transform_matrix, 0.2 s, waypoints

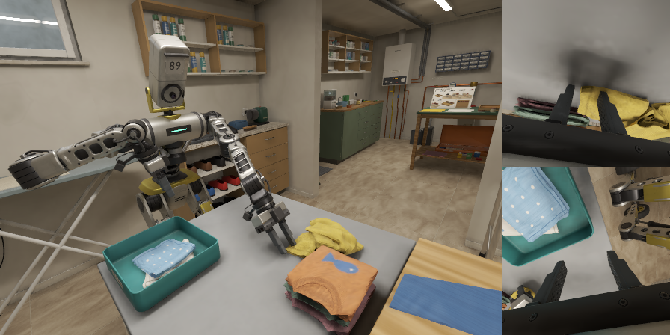R 345 -199 173, 4 25 -97, -98 17 0, 62. L 690 -20 17, 60 1 -80, 3 100 3, 36. Base. Camera 1044 -481 460, -69 66 -31, 71 70 -7
right matrix: -0.168 -0.985 0.043 0.345 -0.951 0.174 0.254 -0.199 -0.258 0.002 -0.966 0.173; gripper: 0.062
left matrix: -0.796 0.027 0.604 0.690 0.041 0.999 0.009 -0.020 -0.603 0.032 -0.797 0.017; gripper: 0.036
base: 0.000 0.000 0.000

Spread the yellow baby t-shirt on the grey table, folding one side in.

right matrix: -0.169 -0.985 0.042 0.345 -0.951 0.174 0.254 -0.199 -0.257 0.003 -0.966 0.173
left matrix: -0.796 0.027 0.604 0.690 0.041 0.999 0.009 -0.018 -0.603 0.032 -0.797 0.015; gripper: 0.027
